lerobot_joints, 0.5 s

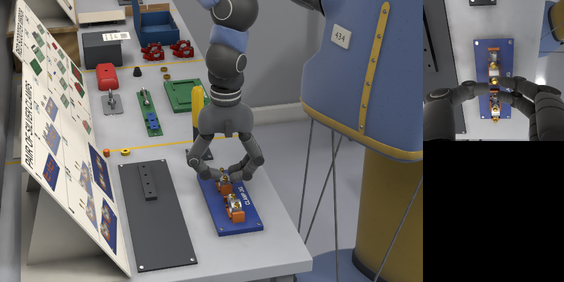R joints 125 15 -119 127 -56 16 48, 557 25 51, 1 0 -100, -87 50 -1, 13, tips 0 -19 159, 15 18 160, -15 17 160. Torso joints 516. Base. Camera 1287 977 813, -52 -70 -49, -80 60 -2
{"j1.pos": 125.5, "j2.pos": 14.8, "j3.pos": -118.5, "j4.pos": 126.6, "j5.pos": -56.0, "j6.pos": 16.3, "j7.pos": 48.0, "grip.pos": 9, "thumb_x.pos": 0.0, "thumb_y.pos": -18.7, "thumb_z.pos": 158.6, "index_x.pos": 15.2, "index_y.pos": 17.7, "index_z.pos": 160.3, "middle_x.pos": -15.2, "middle_y.pos": 16.8, "middle_z.pos": 159.8, "t1.pos": 515.7, "forward.pos": 0.0, "left.pos": 0.0, "turn_left.pos": 0.0}

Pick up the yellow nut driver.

{"j1.pos": 130.4, "j2.pos": 18.6, "j3.pos": -117.4, "j4.pos": 129.3, "j5.pos": -56.9, "j6.pos": 21.1, "j7.pos": 41.2, "grip.pos": 26, "thumb_x.pos": 0.0, "thumb_y.pos": -32.5, "thumb_z.pos": 158.4, "index_x.pos": 15.2, "index_y.pos": 30.6, "index_z.pos": 160.2, "middle_x.pos": -15.2, "middle_y.pos": 30.5, "middle_z.pos": 159.8, "t1.pos": 515.3, "forward.pos": 0.0, "left.pos": 0.0, "turn_left.pos": 0.0}
